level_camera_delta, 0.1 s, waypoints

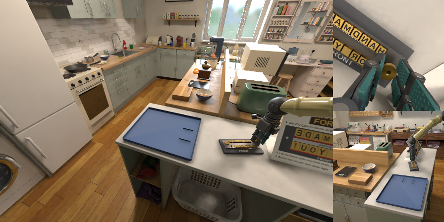R 519 562 496, 0 100 1, 95 0 31, 23. Base. Camera 1507, 0 59 81, 100 0 0

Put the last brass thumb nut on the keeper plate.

R500507500500501500494 B500500500
